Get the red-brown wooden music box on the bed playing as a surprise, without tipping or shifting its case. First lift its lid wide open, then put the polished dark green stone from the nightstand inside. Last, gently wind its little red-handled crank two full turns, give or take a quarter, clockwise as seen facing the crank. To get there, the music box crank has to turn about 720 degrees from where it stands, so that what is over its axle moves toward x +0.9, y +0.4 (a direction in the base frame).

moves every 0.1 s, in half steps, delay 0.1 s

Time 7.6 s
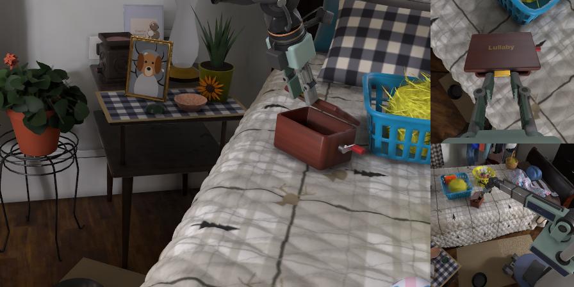C524 R547595527535590527561500421030e502542507

R545452535482500520500
R549456538482500520500
R551464541481500523500
R555470544481500523500
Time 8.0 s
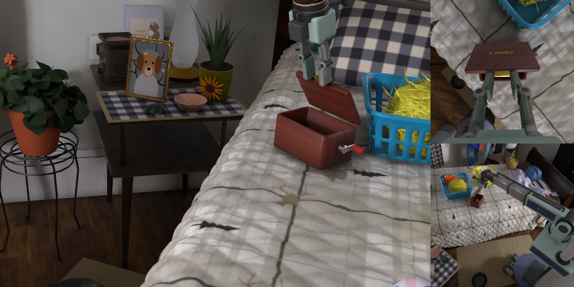C524 R554587533524596518561500421030e515532516

R556478545481500523500
R558486544483500522500
R554492542485500521500
R546498537487500517500
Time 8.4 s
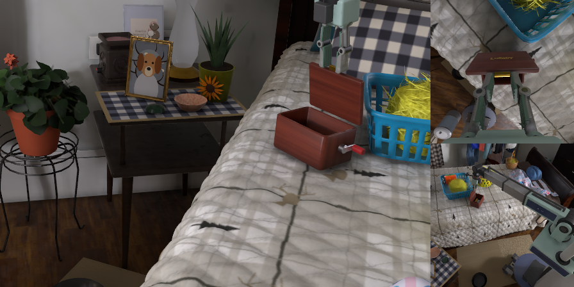C524 R563583540511599508561500420030e531526527

R537502529490500514500
R528504523492500510514
R517504516
R507504507498500504500
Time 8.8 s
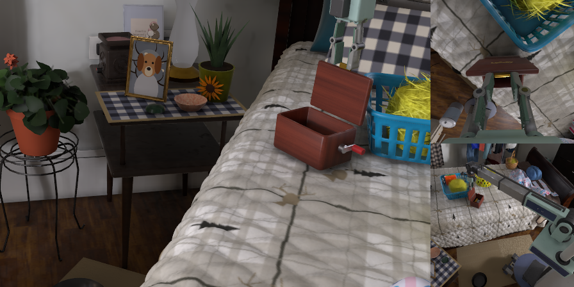C524 R569583544503600502561500420035e543525536

hold
hold
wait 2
R482478497
R457462498500498500503
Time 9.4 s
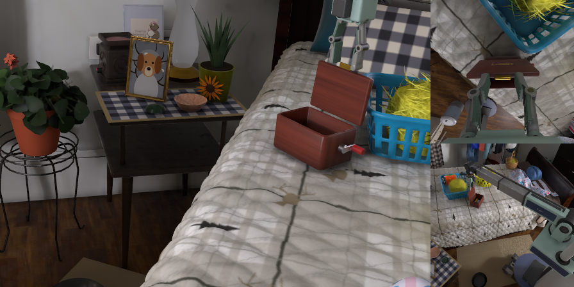C524 R570583545502600501561500420044e545526537

R420462514
R393480536500500500505
R382504561
R386520577
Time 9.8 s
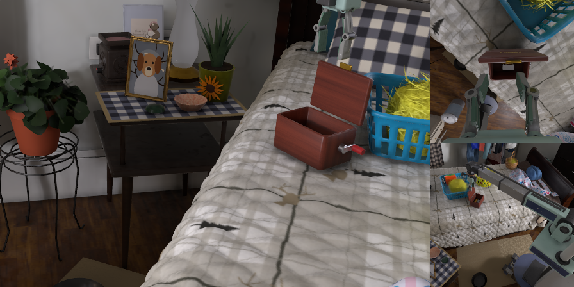C524 R560578546502600501561500421050e535521538

R396532590
R404540599500500500505
R410544605
R414548609
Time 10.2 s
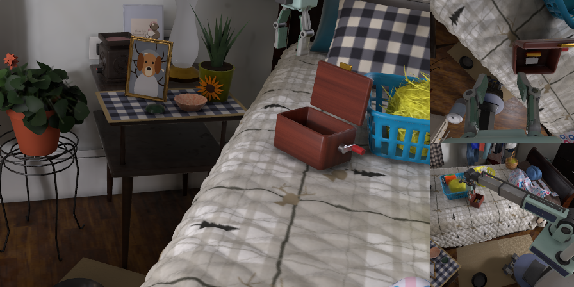C524 R542583560502600501561499420055e518525550

R417550610501500502503
R420550610499500503506
R420552610
R423552611
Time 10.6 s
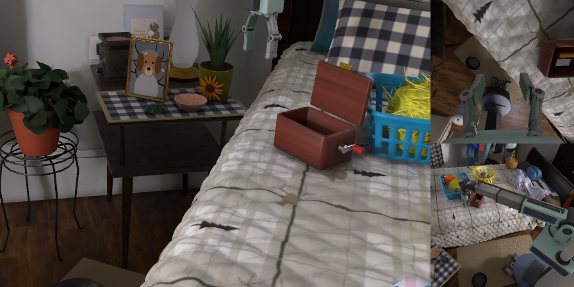C524 R528591578502600501561499421061e505532566

R423550611
R422550609501500502505
R420552610
R420552610
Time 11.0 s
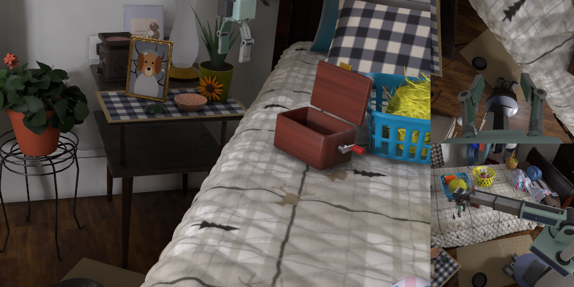C524 R515599597501600500561499420066e494539582

R420552610500500500503
R420550610500500500505
R421550612
R420552610501500502503
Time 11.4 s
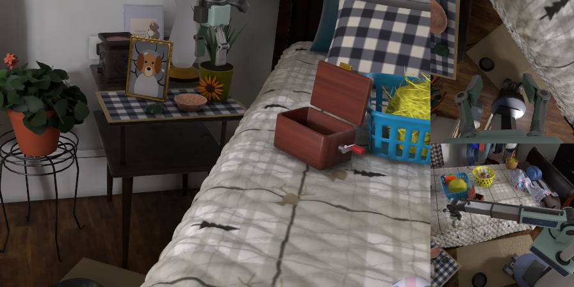C524 R502608615501600500561499420071e483547598

R420552610
R420550610501500502503
R420552610
R422554609
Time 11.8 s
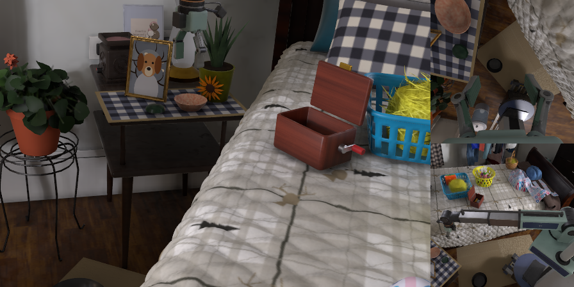C524 R489616633501600500561500420077e473554615

R423558608
R426564604500498500505
R430578597
R439588584
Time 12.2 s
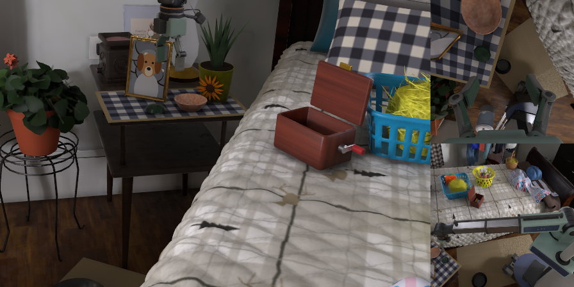C524 R476625651500600500561500420083e462563631

R456596562
R471596541
R485570521
hold
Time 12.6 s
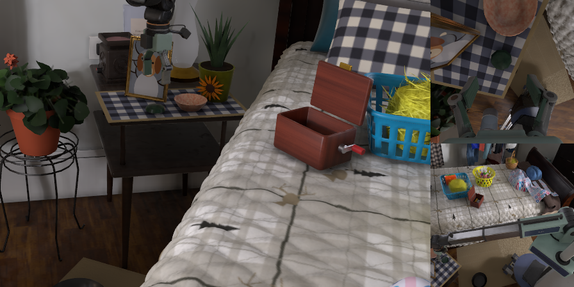C524 R468641663501600499561499421082e455576643

hold
hold
hold
R505528497500500500497
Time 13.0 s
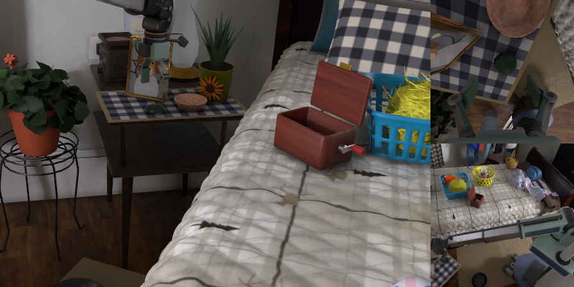C524 R467645664500600500561500421082e455581644

R510554494500500500495
R512572493
R509570495
R505560497
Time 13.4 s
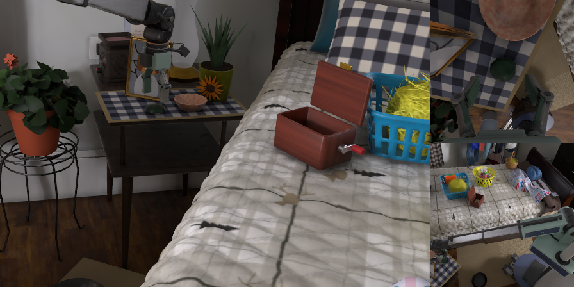C524 R468653663500600500561500421077e456587643

R501550497500502500497
R500532500
R500518500
hold
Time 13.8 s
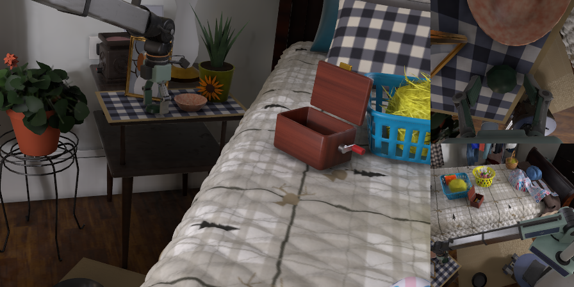C524 R469661663500600500561500420074e456595643

hold
R500500500500500500460
R500500500500498500460
R500500500500500500460
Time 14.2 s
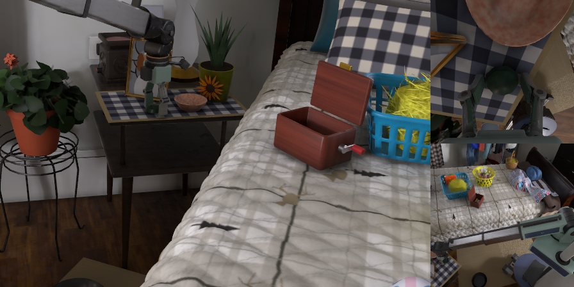C524 R469662663500600500560500420059e456595643

R500500500500500500490
R500500500500500500490
R500500500500500500490
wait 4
R500472500
R500440500
R501402497
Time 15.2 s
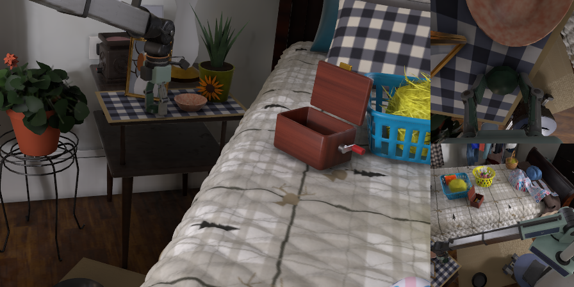C524 R469661663500600500561500420058e456595643

R504380491502500499500
R514372477503500498500
R524374459504500495500
R537388437504500495500
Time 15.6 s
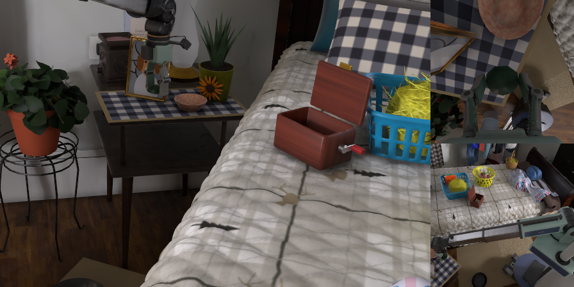C524 R469644662501600501561500421058e456579641

R548404418504500495500
R558428403504500495500
R565446392504500495500
R569460387503500493500
